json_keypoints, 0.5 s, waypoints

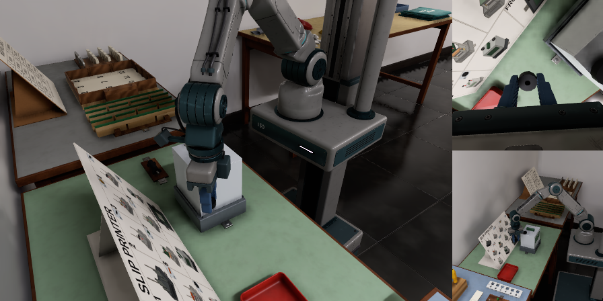R 582 200 158, 0 -1 -100, -77 -64 1, 28. Base. Camera 853 615 610, -51 -66 -55, -78 62 -2
{"arm": {"points": [582.6, 200.9, 277.7, 600.7, 215.5, 157.5, 563.6, 184.8, 157.8]}, "base": [0.0, 0.0, 0.000]}

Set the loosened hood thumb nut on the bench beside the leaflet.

{"arm": {"points": [589.7, 219.3, 162.7, 599.4, 223.9, 42.7, 582.1, 213.9, 42.6]}}
